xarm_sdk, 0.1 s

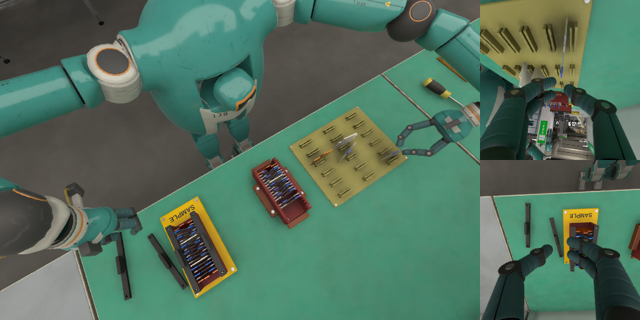R 341 -389 236, 0 0 -100, 0 100 0, 21, tips 0 -20 145, 12 18 147, -12 18 147. L 527 385 103, -15 -63 -76, 98 -17 -5, 11, tips 0 15 146, 12 -14 147, -12 -14 147. Base. Camera 501 -175 713, -32 17 -93, 53 85 -3
right.set_servo_cartesian([341.4, -389.3, 236.1, -180.0, -0.2, 179.9])
right.set_gripper_position(143)
right.move_thumb(0.0, -20.0, 145.4)
right.move_index(11.5, 18.4, 146.7)
right.move_middle(-11.5, 18.4, 146.7)
left.set_servo_cartesian([527.0, 384.8, 102.9, -176.3, 40.5, 82.5])
left.set_gripper_position(76)
left.move_thumb(0.0, 14.6, 145.8)
left.move_index(11.5, -13.8, 146.5)
left.move_middle(-11.5, -13.8, 146.6)
base.move(0.0, 0.0, 0.0)

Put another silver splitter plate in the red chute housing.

right.set_servo_cartesian([341.5, -389.3, 235.9, -180.0, -0.2, 179.9])
right.set_gripper_position(145)
right.move_thumb(0.0, -19.9, 145.0)
right.move_index(11.5, 19.0, 146.2)
right.move_middle(-11.5, 19.0, 146.2)
left.set_servo_cartesian([527.2, 384.8, 100.3, -176.4, 40.4, 82.4])
left.set_gripper_position(77)
left.move_index(11.5, -13.6, 146.6)
left.move_middle(-11.5, -14.0, 146.6)
base.move(-0.1, 0.0, 0.0)
